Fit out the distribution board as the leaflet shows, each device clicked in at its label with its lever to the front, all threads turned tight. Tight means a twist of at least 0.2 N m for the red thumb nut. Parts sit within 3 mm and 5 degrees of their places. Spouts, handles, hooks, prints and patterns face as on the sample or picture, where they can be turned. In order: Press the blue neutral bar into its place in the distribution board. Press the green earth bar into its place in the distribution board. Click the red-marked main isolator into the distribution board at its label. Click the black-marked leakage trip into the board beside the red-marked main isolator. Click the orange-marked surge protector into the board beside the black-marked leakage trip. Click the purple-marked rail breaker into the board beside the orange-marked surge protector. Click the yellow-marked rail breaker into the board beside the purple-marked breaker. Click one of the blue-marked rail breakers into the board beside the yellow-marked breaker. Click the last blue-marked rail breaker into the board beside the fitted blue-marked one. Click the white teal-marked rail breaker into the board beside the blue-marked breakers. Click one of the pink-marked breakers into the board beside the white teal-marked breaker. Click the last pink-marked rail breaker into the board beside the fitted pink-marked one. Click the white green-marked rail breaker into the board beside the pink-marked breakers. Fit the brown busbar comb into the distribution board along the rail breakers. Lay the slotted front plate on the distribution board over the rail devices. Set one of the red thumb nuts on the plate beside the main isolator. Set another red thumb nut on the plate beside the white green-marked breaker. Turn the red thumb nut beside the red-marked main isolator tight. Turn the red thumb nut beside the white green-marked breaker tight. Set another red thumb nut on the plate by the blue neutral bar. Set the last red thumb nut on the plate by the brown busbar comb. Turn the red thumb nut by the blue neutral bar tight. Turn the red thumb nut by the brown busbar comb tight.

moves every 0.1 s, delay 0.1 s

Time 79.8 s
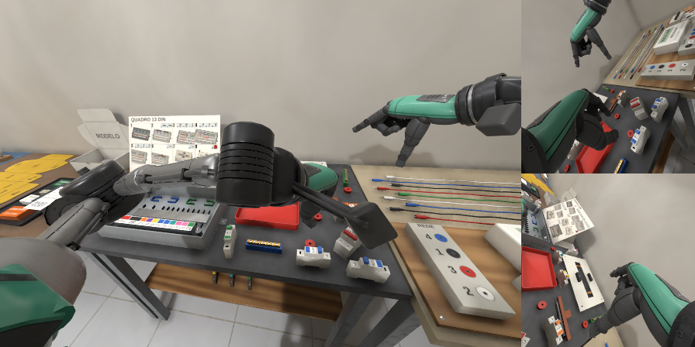C534 R563543340488590541445459573072t515488623i516606624m506544574r490540566l478539560e617520227 L529564304518597519432526431017t515476624i515431625m506456574r490460566l479461560e433552315 E523526

L540525461504506496500
L539524460504506495500e550513499
L537523459504505495500e549512495
L535522461503505495500e547512491
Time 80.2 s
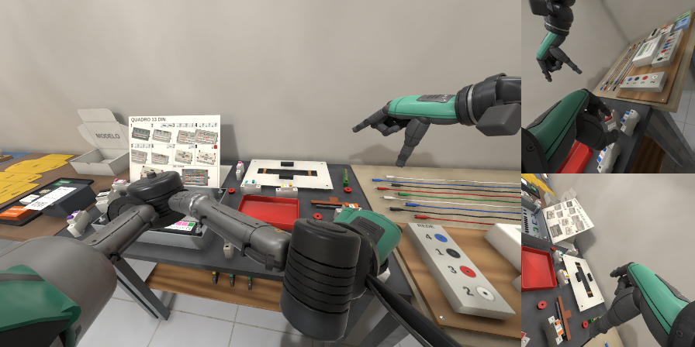C534 R563543340488590541445459573072t515488623i516606624m506544574r490540566l478539560e617520227 L544574289525594522428533439017t515476624i515431625m506456574r490460566l479461560e450557316 E523526

L531519465503505496500e539511490
L522514475502504497500e528508491
L513508485501502498500
L505504494
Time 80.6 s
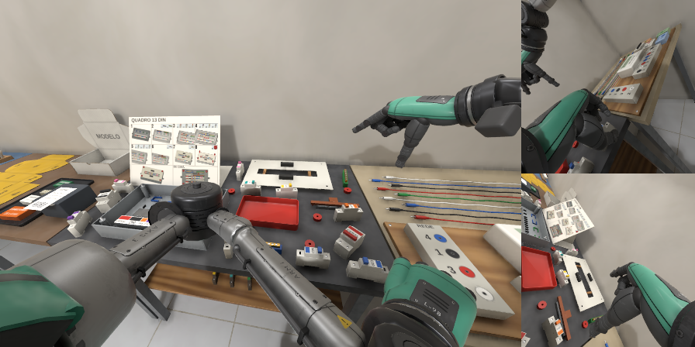C534 R563543340488590542445459573072t515488623i516606624m506544574r490540566l478539560e617520227 L558582275531592525427540445017t515476624i515431625m506456574r490460566l479461560e467561312 E523526

hold
hold
hold
hold
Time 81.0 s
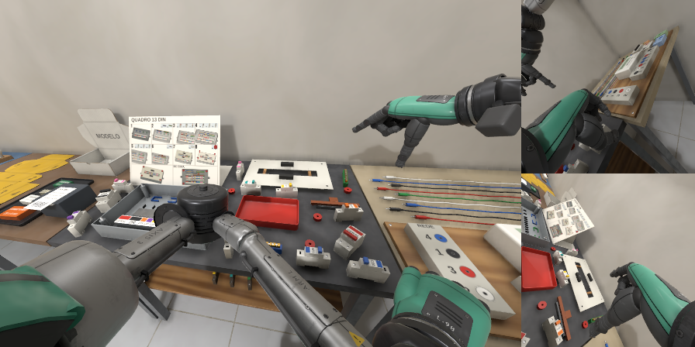C534 R563543340488590542444459573072t515488623i516606624m506544574r490540566l478539560e617520227 L559583274532591524427540445017t515476624i515431625m506456574r490460566l479461560e469562311 E523526

B500500502
B502500510
B504501522
B506501534
B508502545
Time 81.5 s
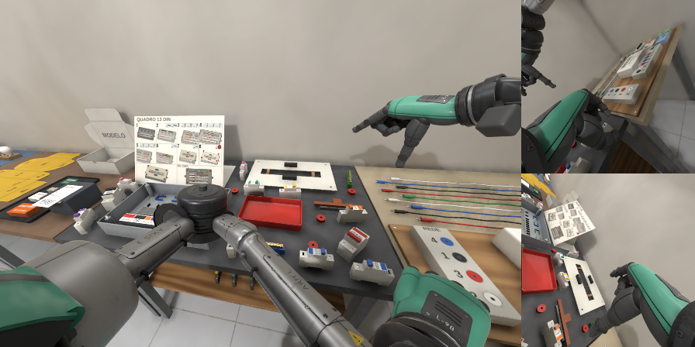C534 R563543340488590542445459572072t515488623i516605624m506544574r490540566l478539560e617521229 L559583274532591525427540445017t515476624i515431625m506456574r490460566l479461560e467562312 E523526

B510502555
B512503563
B513503570
B514503575
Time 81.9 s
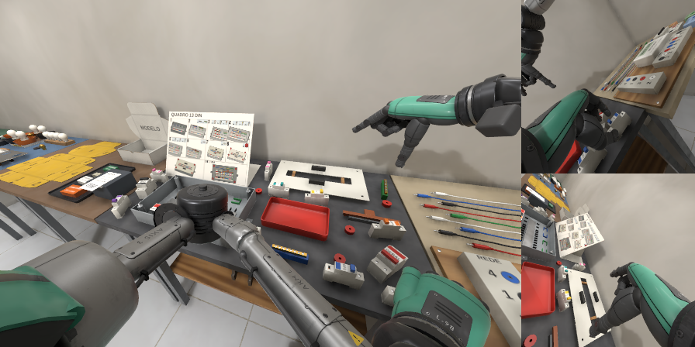C534 R563543340488590542445459572072t515488623i516606624m506544574r490540566l478539560e617520227 L559583274532592524427540445017t515476624i515431625m506456574r490460566l479461560e469562312 E523526

B514503578
B514504578
B514504576
B513503573
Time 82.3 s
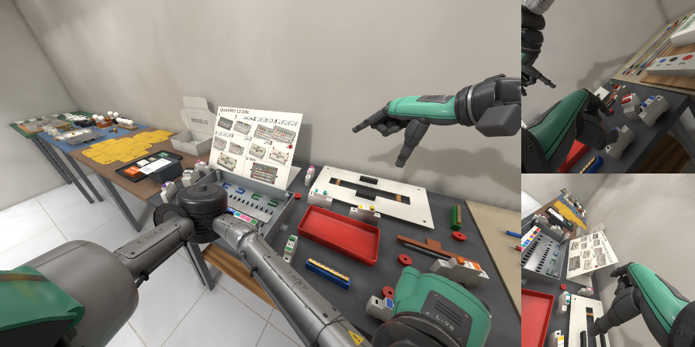C534 R563543340488590541445459573072t515488623i516606624m506544574r490540566l478539560e617520231 L559583274532592524427540445017t515476624i515431625m506456574r490460566l479461560e466562311 E523526

B512503569
B511503562
B510502552
B508501542
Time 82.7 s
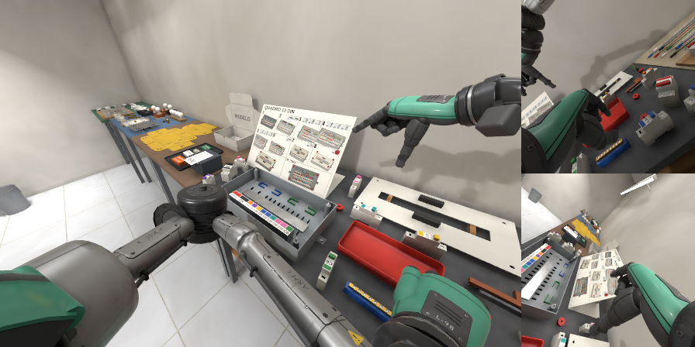C534 R563543340488590541445459573072t515488623i516606624m506544574r490540566l478539560e617520227 L559583274532592524427540445017t515476624i515431625m506456574r490460566l479461560e469562311 E523526

B505501531
B503501519
B501500508
hold
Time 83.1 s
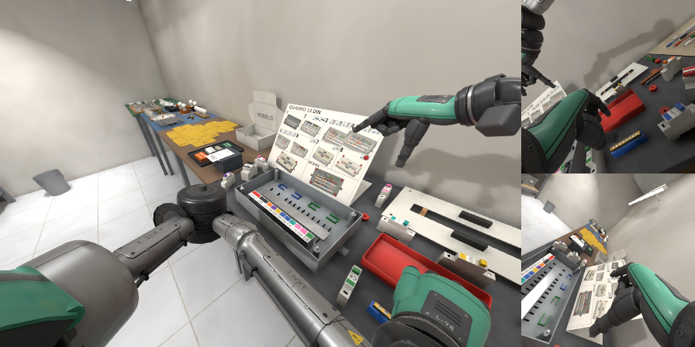C534 R563544340488590541445459573072t515488623i516606624m506544574r490540566l478539560e617520226 L559583273532592524427540445017t515476624i515431625m506456574r490460566l479461560e469562311 E523526

hold
hold
hold
L499501501
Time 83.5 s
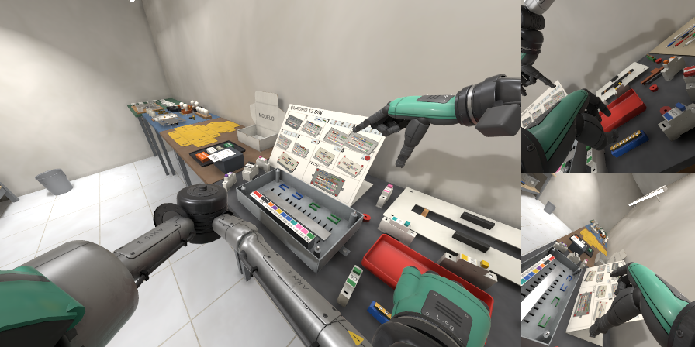C534 R563543340488590542445459573072t515488623i516606624m506544574r490540566l478539560e617520227 L559583274532592524427540445017t515476624i515431625m506456574r490460566l479461560e469562312 E523526

L499509502
L499518503500499500500
L499527505
L498532506501499499500e490510499
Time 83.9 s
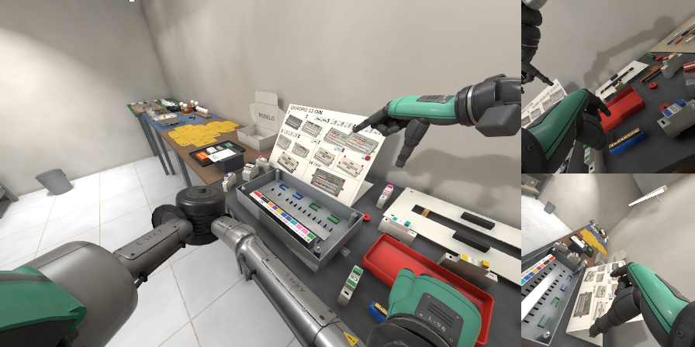C534 R563543340488590542445459573072t515488623i516606624m506544574r490540566l478539560e617520227 L559588275532591525427540445017t515476624i515431625m506456574r490460566l479461560e466565311 E523526

L498532506501499499500e491509498
L499529504e493509498
L499524502500499500500e495508497
L499519500t500497500i500501500e497507497
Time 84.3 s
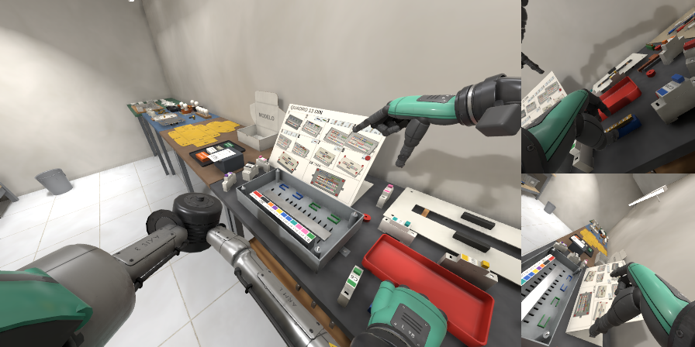C534 R563543340488590542445459573072t515488623i516606624m506544574r490540566l478539560e617520227 L558600277532591526428541444017t515476624i515431625m506456574r490460566l479461560e464568310 E523526

L500510499t500495500i500503500
hold
Lt500497500i500503500
Lt500497500i500503500
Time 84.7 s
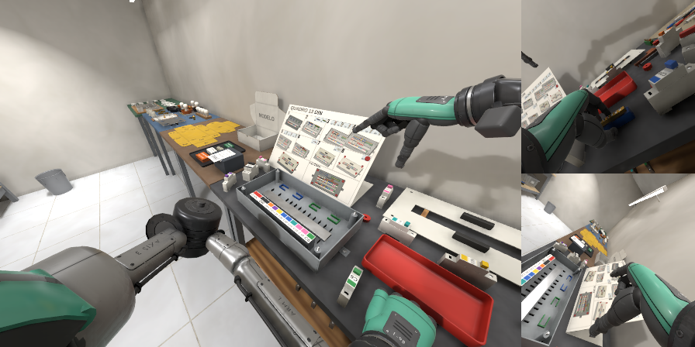C534 R563544340488590542445459573072t515488623i516606624m506544574r490540566l478539560e617521227 L558606277532591526428541444010t515470624i516434625m506457574r490460566l479461560e463570310 E523526

Li500503500
Lt500497500i500503500
Li500504500
Lt500497500i500502500
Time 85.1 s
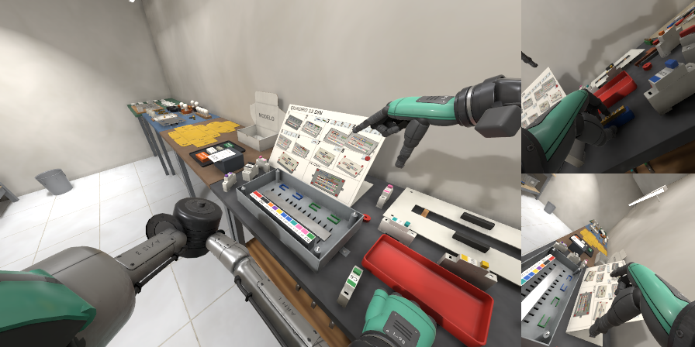C534 R563544340488590541445459573072t515488623i516606624m506544574r490540566l478539560e617520227 L558606277532591526428541444006t516468624i516436625m506457574r490460566l479461560e463570310 E523526

Lt500499499
Lt500494498i500506498m500500498r500500498l500500498
Lt500493498i501508498m500500497r500500497
Lm500500497l501500497
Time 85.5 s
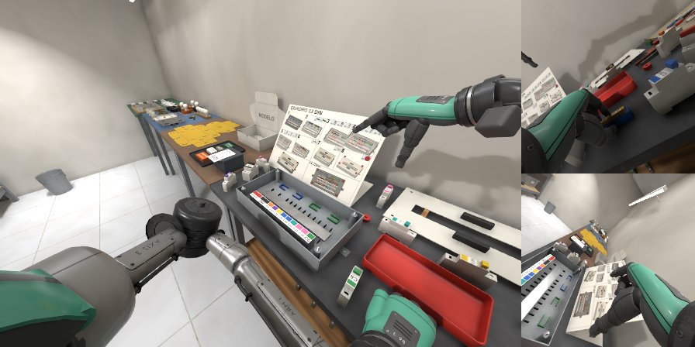C534 R563544340488590541445459573072t515488623i516606624m506544574r490540566l478539560e617520227 L558606277532591526428541444005t515467624i515438625m506457573r490460565l479461559e463570310 E523526

Lt500493498m500500497r500500497
Lt501492498i501507498m500500497r500500497l501499498
Lm500500497l500500498
Lm500500497r500500497l500500498
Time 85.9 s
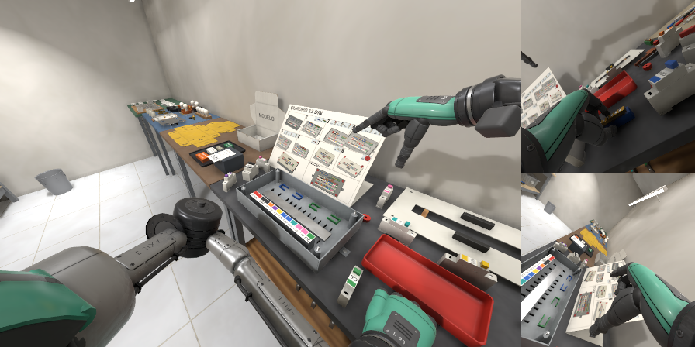C534 R563544340488590542445459573072t515488623i516606624m506544574r490540566l478539560e617520227 L558606277532591526428541444004t515467624i516438625m506456569r490460561l479460556e463570310 E523526

R501500499t500503501i500498501 L500498500
R509503495t500508501i500492501 L500489500m500500497r500499497l500499498
R518507489500501500500t500511501i500489501 L500476501
R532512481t500512501i500488501 L499460505m500500497l500499498e501483508
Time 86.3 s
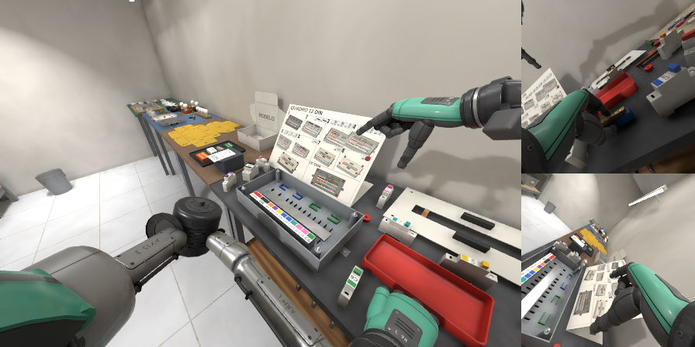C534 R566544338488590542445459573064t515493624i516600625m506544574r490540566l478539560e618521225 L558602277532591526428541444004t516467624i516439625m506456566r491460558l479460554e463569310 E523526

R543516474500502500500t499512500i499488500 L496450512r499499499l500499498e495477511
R549518471500502500500t499512500i499487500 L490457528499500501500e477477513
R550518470500502500500t500511500i500488500 L485472544m500499498r499499499e459480512
R549519471499502500500t500512500i500488500 L481486556499500501500e447484508
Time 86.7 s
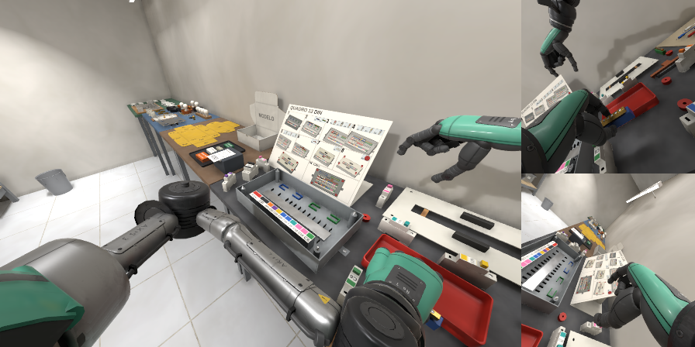C534 R584551328489590543447459574041t514508625i515584625m506544574r490540566l478539560e622528212 L555585286531592525428540444004t516467624i516439625m507456564r490459557l478459552e459561314 E523526

R549519471499502500500t500510500i500488500 L479495560499500501500e444487502
R551519470499502500500t500509500i500493500 L479499561499500501500r500498499e447488497
R552519470t500508500i500495500 L480500561499500501500e453488494
R551519470500502500500t501500500i500496500 L480500561499499501500e460488493
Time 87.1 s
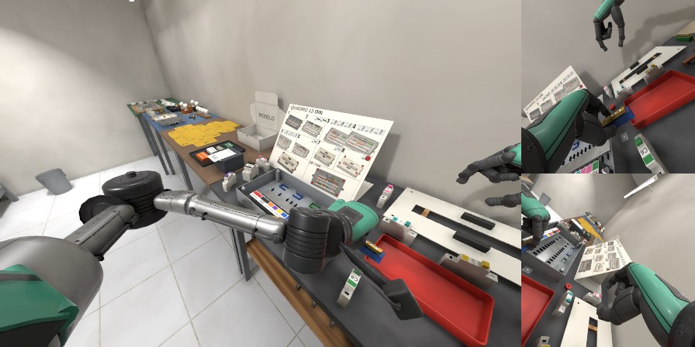C534 R606559315490590542449459576023t515520625i515572625m506544574r490540566l478539560e624535196 L547582311530592524427538443005t516467624i516439625m507455562r490457556l478458551e437555315 E523526

R551519470t501505499i501491499m500500497r500500498l501501498 L479500561499499501500
R551519470499502500500t500500499i500499500m500499500r500501500l501500500 L479499561
R550519470499502500500t500506499i500497499m500499500r500500499l501500499 L479499561499500501500
R550519470499502499500t499501500i499503500m500500502r500500501l500500501 L479500560
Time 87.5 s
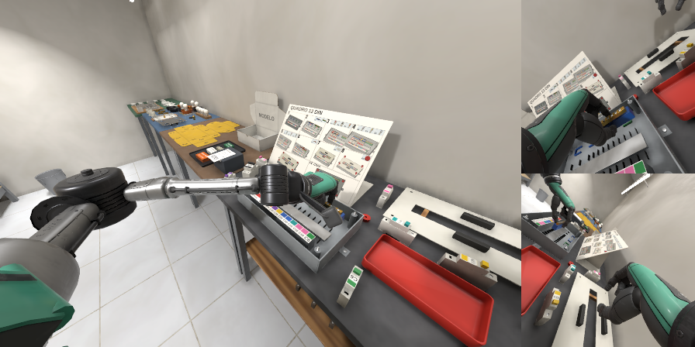C534 R628568302491590543452459577017t515523624i516567625m506543573r490540565l479539559e622538185 L538583337528593523427536442005t516467624i516439625m507455562r490457556l478458551e422551312 E523526

R551519470500502499500 L480499560499500501500
R551519471500502500500t500499501 L480500561499499501500e498489501
R551519471499502500500 L480500560499499501500
R551519470499502500500 L481501555
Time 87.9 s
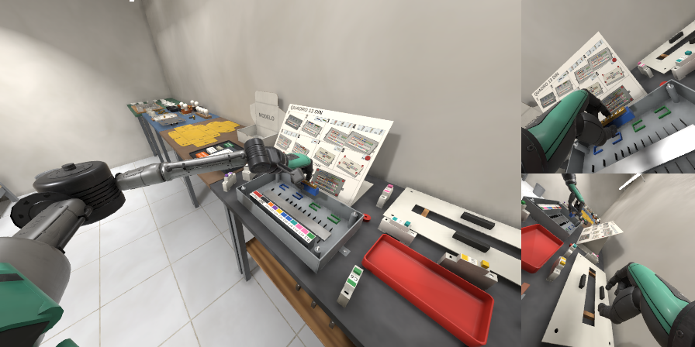C534 R650576289493590543454459578017t515524624i515569625m506543574r490540566l479539560e621539182 L529582364526594521427533441005t516467624i516439625m507455562r490457556l478458551e418546311 E523526

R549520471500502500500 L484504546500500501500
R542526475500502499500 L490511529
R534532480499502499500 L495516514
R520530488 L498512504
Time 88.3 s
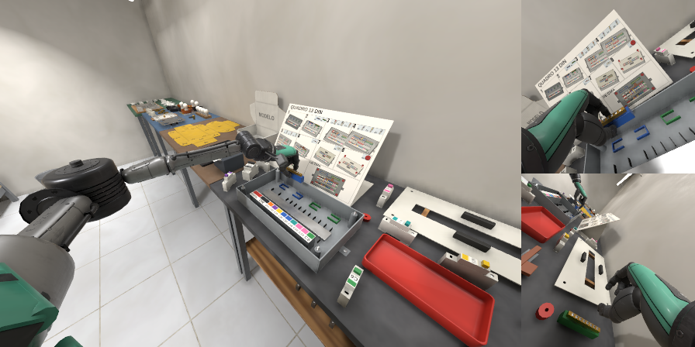C534 R671588277494590543456459580017t515524625i515569625m506543574r490540566l479539560e623541189 L523587381525595520426532441005t516467624i516439625m507455562r490457556l478458551e421546312 E523526

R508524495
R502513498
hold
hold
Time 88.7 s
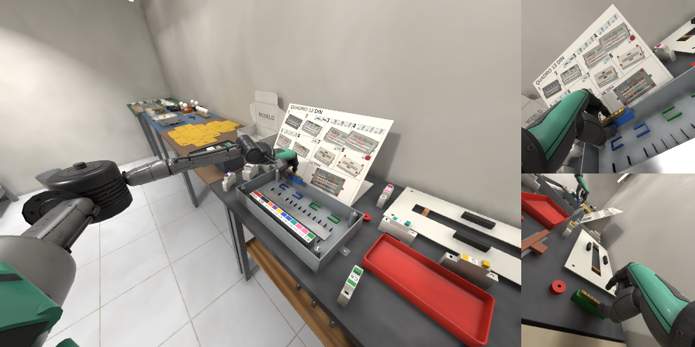C534 R674595276494590543456459580017t515524625i515569625m506543574r490540566l479539560e623543192 L523588381525595520426532441005t516467624i516439625m507455562r490457556l478458551e421547312 E523526

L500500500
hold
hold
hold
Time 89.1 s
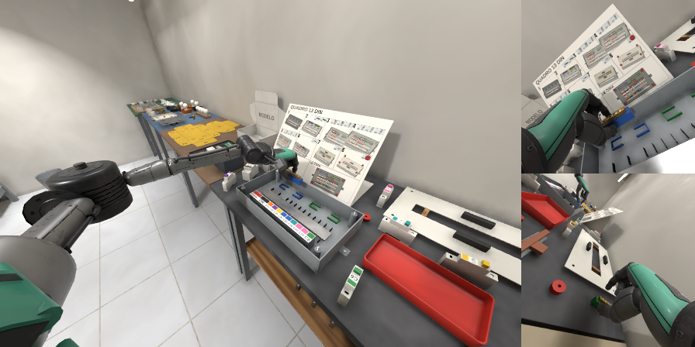C534 R674594276494590543456459580017t515524625i515569625m506543574r490540566l479539560e623543192 L523588381525595520426532441005t516467624i516439625m507455562r490457556l478458551e421547312 E523526

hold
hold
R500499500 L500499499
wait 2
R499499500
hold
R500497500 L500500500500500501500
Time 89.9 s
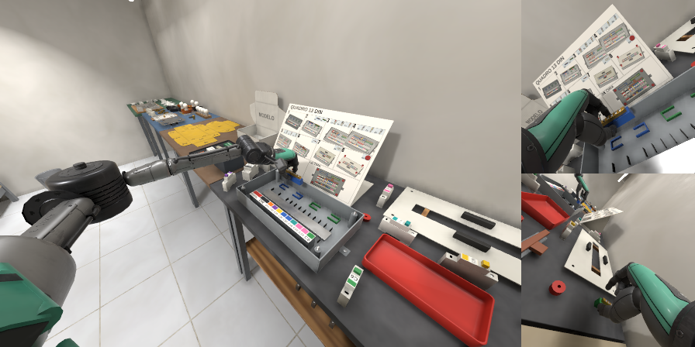C534 R673594276494590543456459580017t515524625i515569625m506543574r490540566l479539560e623543192 L523588381525595520426532441005t516467624i516439625m507455562r490457556l478458551e421547312 E523526

R500489500 L499507500499500502500
R501480501 L499515501499501503500
R505479506502501497500 L499522501
R509484511503503494500 L500524501
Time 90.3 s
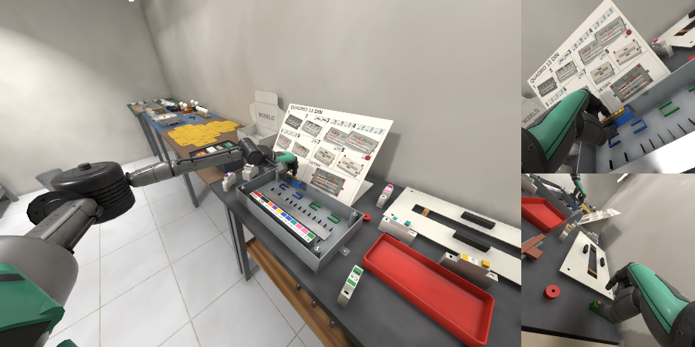C534 R674589276495590543456459580017t515524625i515569625m506543574r490540566l479539560e623542191 L522592381522596519425529441005t516467624i516439625m507455562r490457556l478458551e422548313 E523526

R511491515503504493500 L501521500
R512497516503504493500 L503515501
R513500515504503492500 L502511501e504501501
R513501514504503492500 L500508500
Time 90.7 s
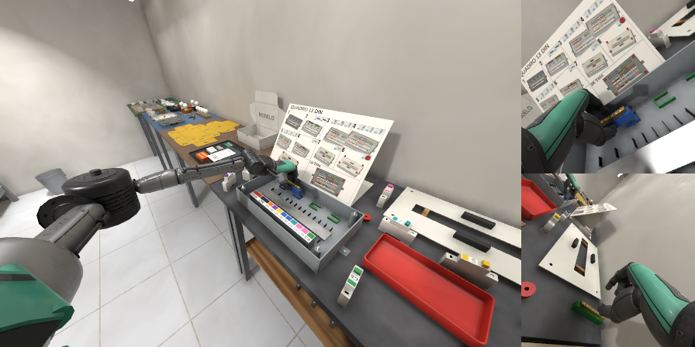C534 R679585283507588547456460581017t515524625i515569625m506543574r490540566l479539560e623541193 L523601381522596519425529441005t516467624i516439625m507455562r490457556l478458551e424551313 E523526

R512507514503504492500 L500506500
R510514513503504493500 L499507500
R507519508e500512509 L500504500
R503521503e499513507
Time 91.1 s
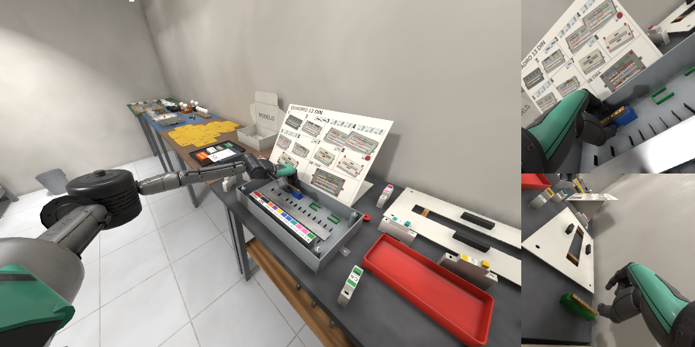C534 R685591289518584551456460581017t515524625i515569625m506543574r490540566l479539560e624545199 L523604382522596519425529441004t516466624i516439625m507455562r490457556l478458551e424552313 E523526

R500514499e500508503
R500504499
hold
hold
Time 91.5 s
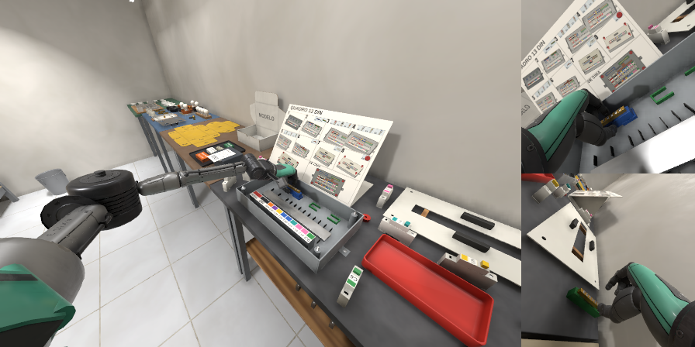C534 R685595289518584551456460581017t515524625i515569625m506543574r490540566l479539560e623547200 L523604382522596519425529441004t516466624i516439625m507455562r490457556l478458551e425552313 E523526

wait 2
Lt500496499i500503499
Lt501500500i500501500
Lt500501500i500499500
Lt500502500i500498500
hold
L500499500
Lt500502500m500500501r500501501l500500501
Lm500501505r500502503
L500494500t500502500m500503506r500504505l501502505
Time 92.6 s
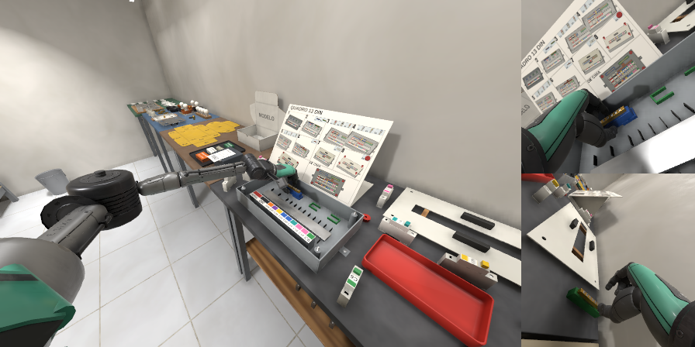C534 R685595289518584551456460581017t515524625i515569625m506543574r490540566l479539560e623547199 L523604382522596519425529441008t515469624i515436625m507455563r490457556l478458552e424552313 E523526

L500486500m500501507r500502506l500501503
L497483498m500500504l501503504
L493486495499500501500i500499500m500500503l501502503
L492493494m500500502r500500502
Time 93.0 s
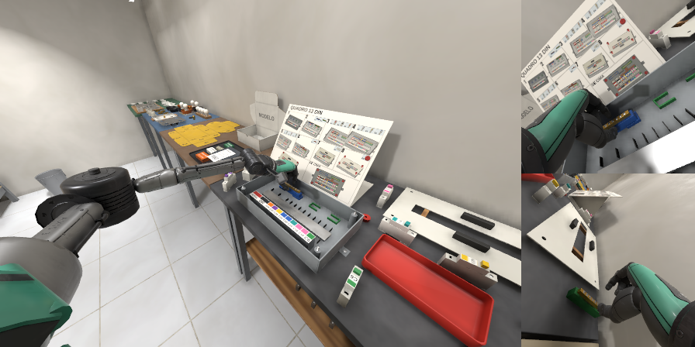C534 R685595289518584551456460581017t515524625i515569625m506543574r490540566l479539560e623547199 L522598381522596519425529441009t515471624i516436625m507457570r490460563l479462557e422550313 E523526

L493501494499500501500m500500502r500500502
L494507496m500500502r500500502l500500501
L497509498m500500502r500500502l500499501
L500510499
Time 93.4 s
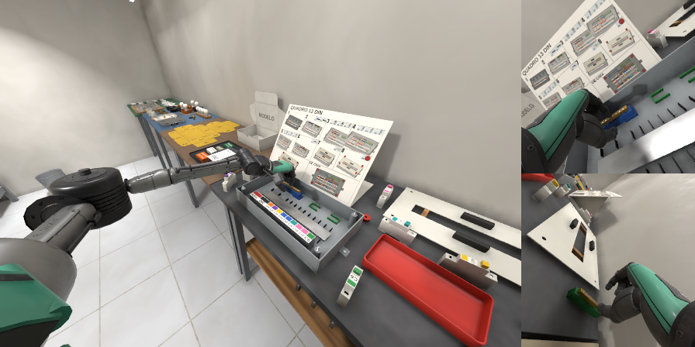C534 R685595289518584551456460581017t515524625i515569625m506543574r490540566l479539560e623547199 L520599379521596518424528441009t515471624i516435625m507457572r490460565l479462558e420550312 E523526

L500515499m499499501l500499501
L500520499m499499501
L500525500i500501501
L499529500
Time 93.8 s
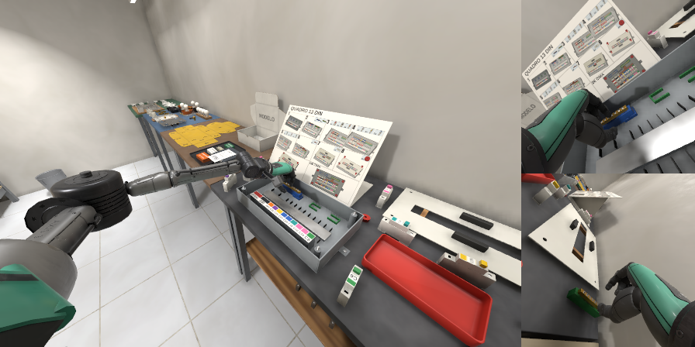C534 R685595289518584551456460581017t515524625i515569625m506543574r490540566l479539560e624547201 L520600380523595520425531441010t515471624i515434625m506457574r490460566l479461559e421551312 E523526

L499533500i500501501
L499535500
L501503504499500501500t500502500i500500501
R502503505
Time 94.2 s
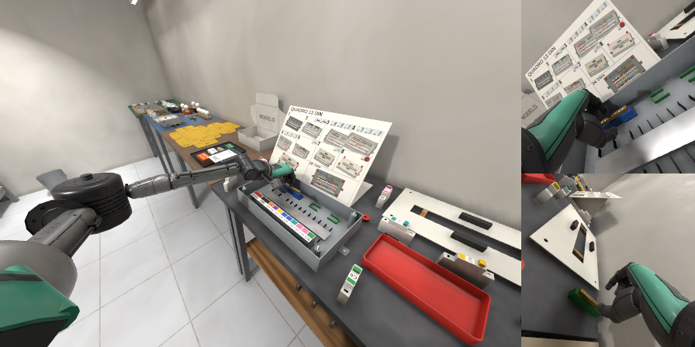C533 R685594290518584551456460581017t515524625i515569625m506543574r490540566l479539560e624547202 L520601381526594522426534442010t515471624i515434625m506457574r490460566l479461559e420553313 E523526

Li500500501
Li500499500
hold
R499500500 Li500497500
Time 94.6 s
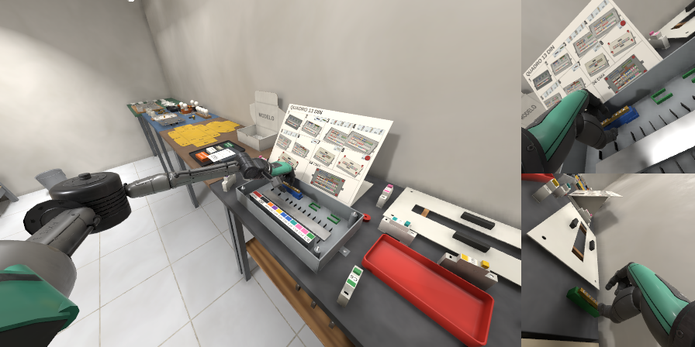C534 R685595289518584551456460581017t515524625i515569625m506543574r490540566l479539560e623547200 L520600380525594521426533442012t515472624i515435626m506457574r490460566l479461559e420552311 E523526

R500507502
R500513502500499500500 Li499498500
R500517501
R500520501500499500500e497514509
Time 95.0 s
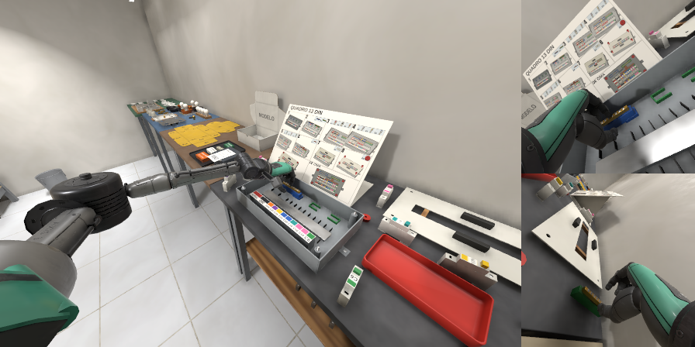C534 R685598289517584551456460580017t515524625i515569625m506543574r490540566l479539560e623548201 L520600380525595521426532442012t515472624i515434625m506456574r490460566l479461559e420552311 E523526

R500518501e497514509
R500516500t500504500i500499501e497510506
R500509500t500507500i500496501
Ri500495500
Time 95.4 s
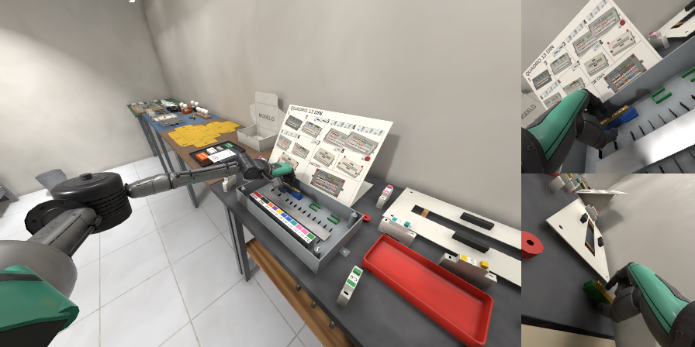C534 R685606289517584551455460580015t515526625i515569626m506543574r490540566l479539560e622553204 L520601380525595521426532442012t515472624i515434625m506456574r490460566l479461559e420552311 E523526

Rt500505500i500493500
Rt500505500i500493500
Rt500505500i501494500
Rt500502499i500496499 Li500498501
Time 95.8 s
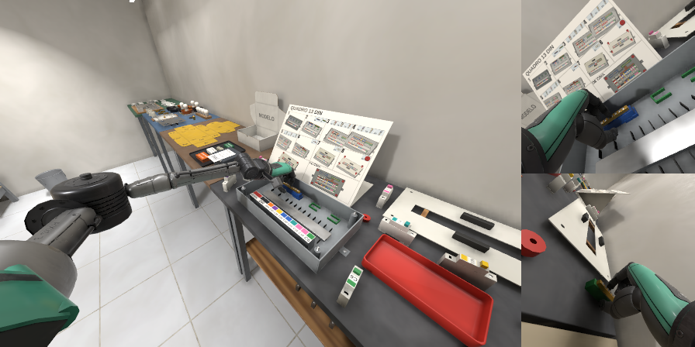C534 R685606290517584551455460580006t515532625i515562626m506543574r490540566l479539560e622554205 L520601380525595521426532442012t515472624i515434625m506456574r490460566l479461559e420552311 E523526

Rt501506498i501493498m500500499r500500499l500500499
Rt501509497i501490497m500500497r500500497l501500497
hold
Rt501510497i502490497m500500497r500500497
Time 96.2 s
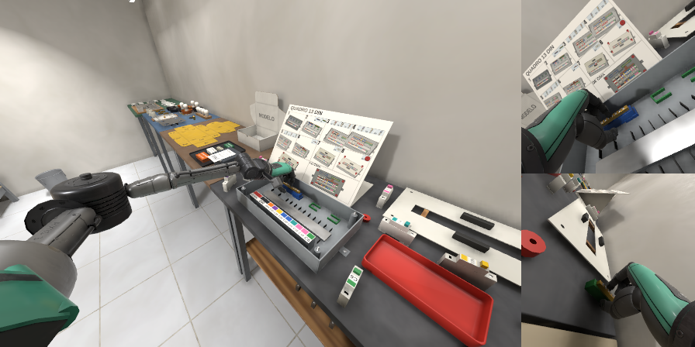C534 R685606290517584551455460580005t515533624i515560626m506544573r490540564l479539558e622554205 L520601380525595521426532442012t515472624i515434626m506456574r490460566l479461559e420552311 E523526

Rm500500497r500500497l501500497
Rm500500497 Li499498500
Rm500500497r500500497
Rm500500497r500500497l500500498
R500500501
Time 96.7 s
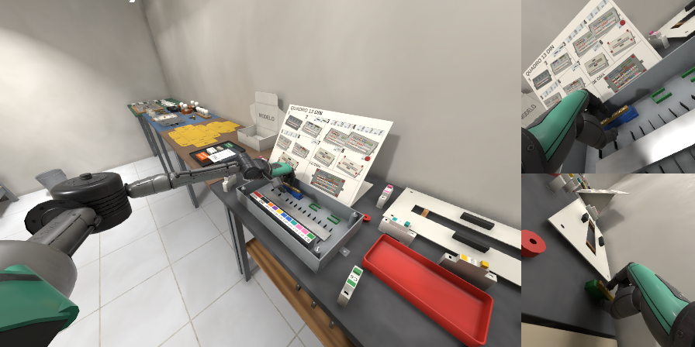C534 R685606290517584551455460580004t515533624i516560626m506544567r490540559l479539554e622554205 L520601380525595521426532442012t515472624i515434625m506456574r490460566l479461559e420552311 E523526

R500501501i501491497m500500497r500501497l500501498
hold
Rm500500497l500501499
hold
Rm500501498r499501499l500501499
R500496501 L500500500i500501500
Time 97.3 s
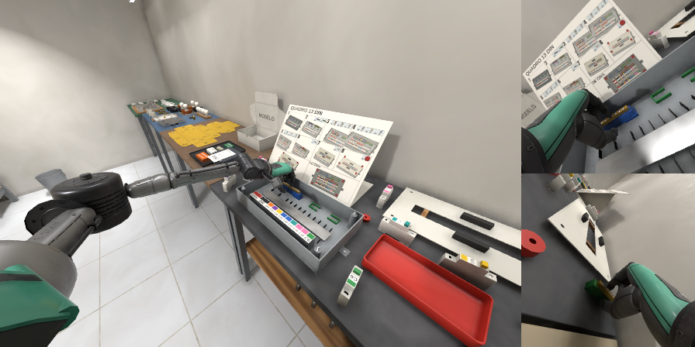C534 R685606290517584551455460580004t515533624i516560626m507544564r491541557l479540552e622554205 L520601380525595521426532442012t515472624i515433625m506456574r490460566l479461559e420552311 E523526

R500487501 L500499500t500496499i501505499m500500499r500500499l500500499
R496473502r500502499e501492484 L500496501t500492499i501509498m500500497r500500497l501500497
R490459503500502499500e502487471 L500493500i501508498
R479454507500504499500e501480464 L500488499m500500497r500500497l501499497
